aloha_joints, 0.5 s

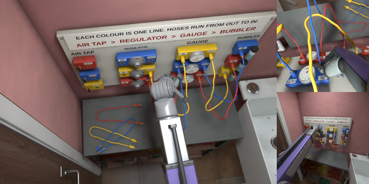R joints 3 103 124 -24 -70 -121, 751 -157 342, 59 -77 -25, 4 34 -94, 0, tips 17 46 122, 16 62 122, 7 35 73, -8 29 64, -17 31 56. Torso joints 687. Base. Camera 327 128 1277, 38 -9 -92, -24 -97 0
[0.057, 1.796, 0.124, -0.414, -1.227, -2.115, 0.00, 0.017, 0.046, 0.122, 0.016, 0.062, 0.122, 0.007, 0.035, 0.073, -0.008, 0.029, 0.064, -0.017, 0.031, 0.056, 0.687, 0.000, 0.000, 0.000]

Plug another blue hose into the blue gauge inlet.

[0.054, 1.798, 0.121, -0.415, -1.230, -2.111, 0.00, 0.018, 0.066, 0.112, 0.019, 0.042, 0.116, 0.007, 0.032, 0.071, -0.008, 0.029, 0.063, -0.016, 0.031, 0.058, 0.686, 0.000, 0.000, 0.000]
